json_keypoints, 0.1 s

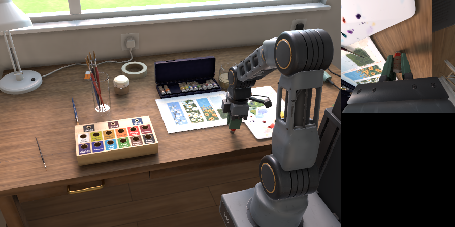R 46 -338 44, 0 0 -100, 17 99 1, 16. Base. Camera 525 496 794, -23 -76 -61, -96 27 3
{"arm": {"points": [45.4, -339.0, 164.3, 42.4, -356.2, 44.2, 48.7, -320.6, 44.4]}, "base": [0.0, 0.0, 0.000]}

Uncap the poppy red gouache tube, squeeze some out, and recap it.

{"arm": {"points": [45.6, -339.8, 158.3, 37.5, -348.8, 38.2, 53.6, -328.1, 38.4]}}
